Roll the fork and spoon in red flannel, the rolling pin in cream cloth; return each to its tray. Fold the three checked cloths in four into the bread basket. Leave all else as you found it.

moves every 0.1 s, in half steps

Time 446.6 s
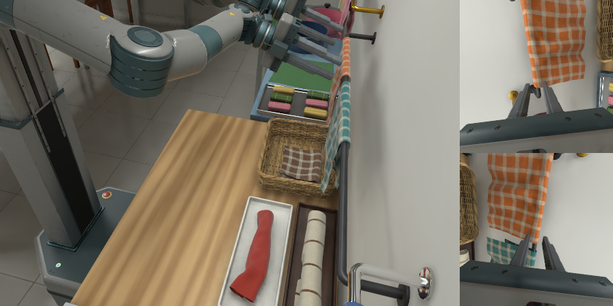C542 R569605446592531476530405492031e462573390 L581604494592531476470595508031e478601583

hold
hold
hold
R496500498 L496498498
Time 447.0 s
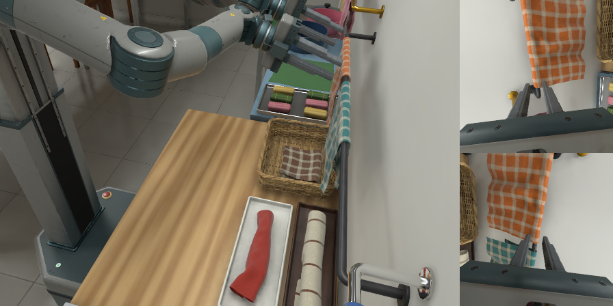C542 R569605445592531476530405492031e462573390 L581605494592531476470595508031e478601583

L496498498
hold
hold
R509502493 L508504497
R519506490 L519508494
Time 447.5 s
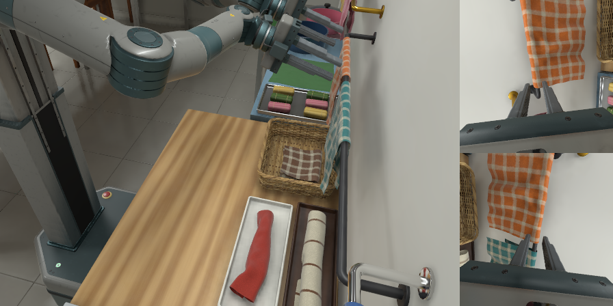C542 R569605445592531476530405492031e462573390 L582605494592531476470595508031e478601583

R525510488 L527512492
R525512488 L525512492
R517510491 L517512493
R509508495 L509508495e505498490
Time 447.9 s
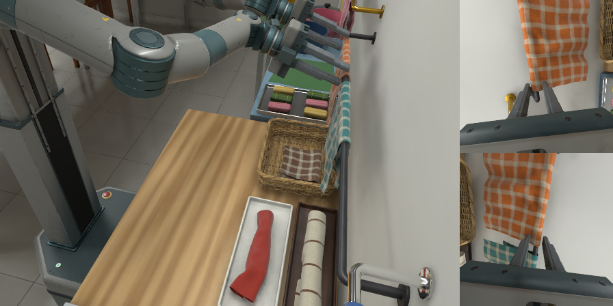C542 R574608443592531476530405492031e462574392 L586608493592531476470595508031e479601580

R500506498 L500506496e505498494
R498504498 L498504498
hold
R498500498
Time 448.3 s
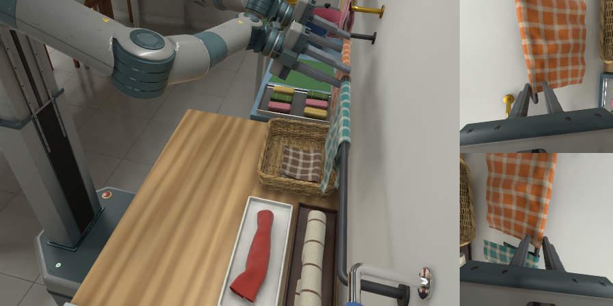C542 R574609443592531476530405492031e462575392 L587609493592531476470595508031e479601580

hold
hold
hold
hold
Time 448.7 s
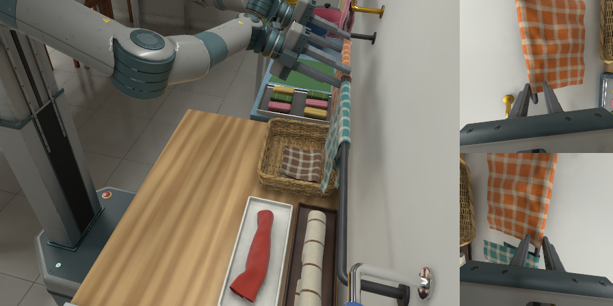C542 R575609443592531476530405492031e462575392 L587609492592531476470595508031e479601580

hold
R496498500 L496498500
R494496499
hold
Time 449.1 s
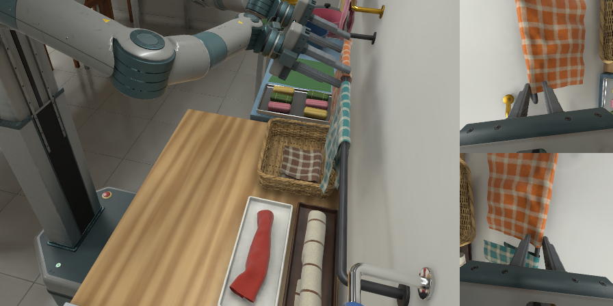C542 R574609443592531476530405492031e462575392 L587609493592531476470595508031e479601580

hold
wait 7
R496500500
hold
R498502498
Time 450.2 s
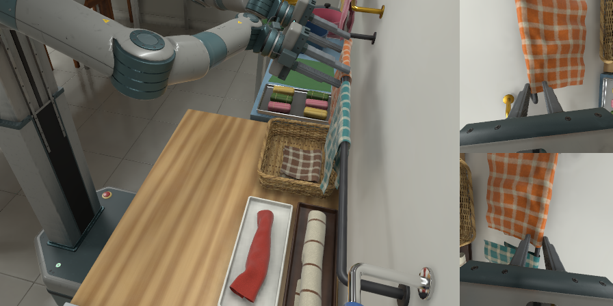C542 R574609443592531476530405492032e462575392 L587609493592531476470595508031e479601580

R502504496e503496506 L498500498
R507504495 L500500498
R511504495 L502500496
R511504495 L502500496
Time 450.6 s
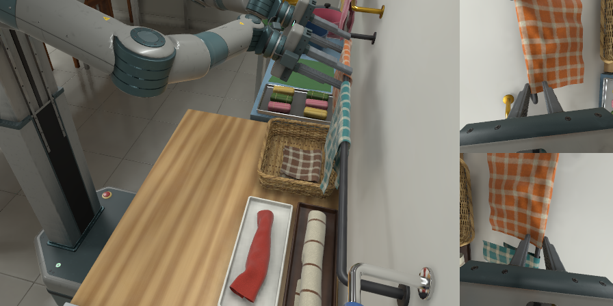C542 R576610443592531476530405492032e462574393 L587609492592531476470595508032e479601580

R511504495 L502500496
hold
hold
hold
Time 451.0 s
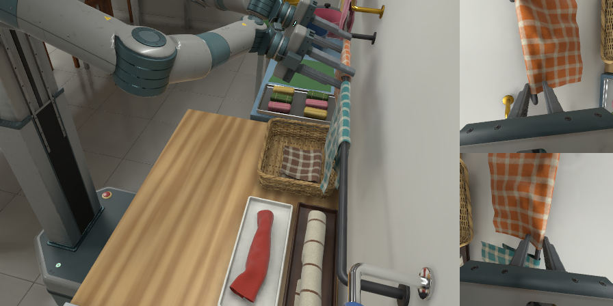C542 R577610443592531476530405492032e462575393 L588609492592531476470595508032e480601579

hold
hold
hold
hold
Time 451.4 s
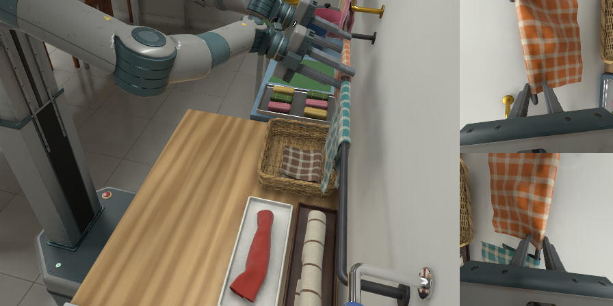C542 R577610443592531476530405492032e462575393 L588609492592531476470595508032e480601579

hold
hold
hold
hold
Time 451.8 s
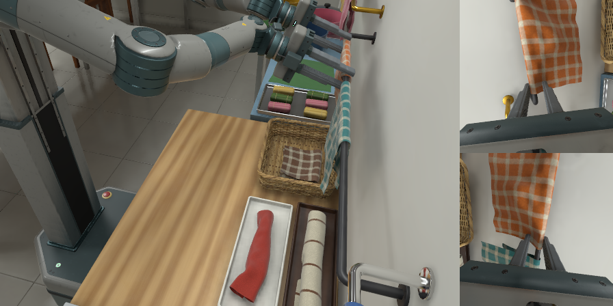C542 R577610443592531476530405492032e462575393 L588609492592531476470595508032e480601579

hold
L500500498
R498500498500500500497 L504500496500500500497
R498498498500500500496 L506500497500500500508
L504500496500500500496
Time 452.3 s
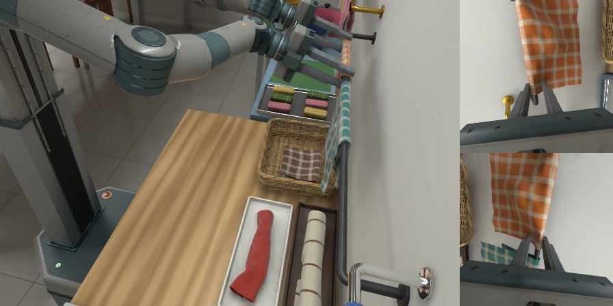C542 R577610443592530476529405493029e462574393 L589609492592530476470595507030e480601579

R498496498502500502496 L502496496
R500494498 L500494498
R500494498502500500496 L500492498502500500496
R500492498500500500500 L500490498
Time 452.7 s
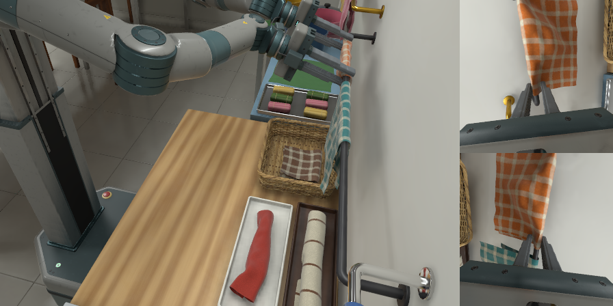C542 R578609442592531476530405492023e463574393 L590609492592530476471595508023e480601578

R498492498500500500496 L500492498500500500496
R498492498
R498494498500500500496 L498494500500500500496
hold
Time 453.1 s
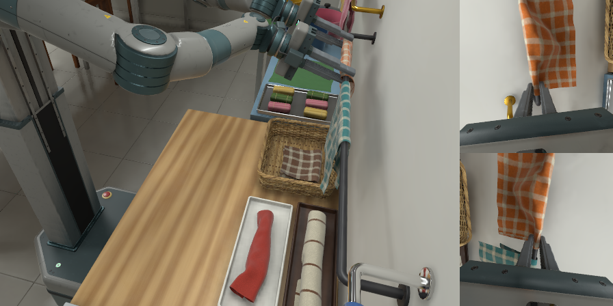C542 R578608442592531476530405492017e463573393 L590608492592530476471595508016e481600578

R498496498500500500496 L496496500500500500496
hold
hold
hold
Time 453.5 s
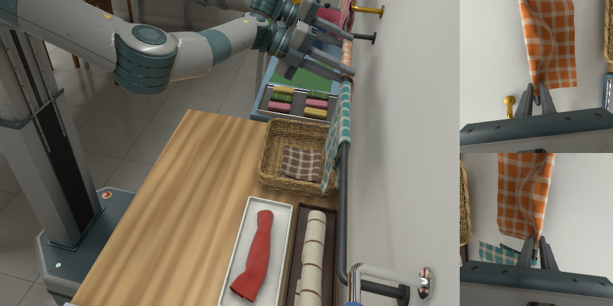C542 R578608442592531476530405492016e463573393 L590608492592531476470595507016e481600578

hold
hold
hold
hold
